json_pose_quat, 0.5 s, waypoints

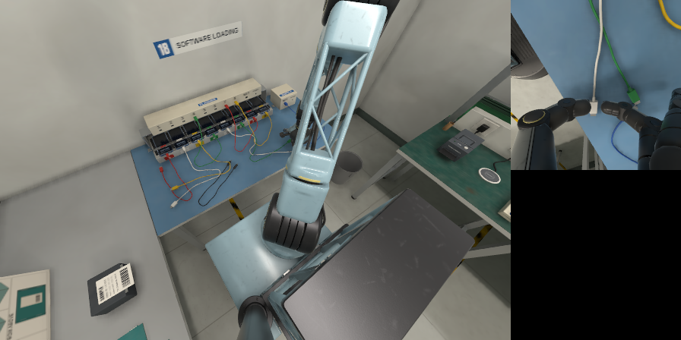R 402 -385 830, 7 -3 -100, 88 -47 8, 15, tips 0 -20 158, 30 125 157, 0 18 160, -30 125 157. Base. Camera -3 164 1631, 44 -31 -85, -57 -82 0
{"arm": {"position": [0.402, -0.385, 0.830], "rotation": [0.032, 0.856, 0.515, 0.020], "gripper": 0.015, "thumb": [0.000, -0.020, 0.158], "index": [0.030, 0.125, 0.157], "middle": [0.000, 0.018, 0.160], "ring": [-0.030, 0.125, 0.157]}, "base": [0.000, 0.000, 0.000]}

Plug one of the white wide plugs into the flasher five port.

{"arm": {"position": [0.404, -0.381, 0.804], "rotation": [0.034, 0.858, 0.513, 0.021], "gripper": 0.014, "middle": [0.000, 0.019, 0.160]}}
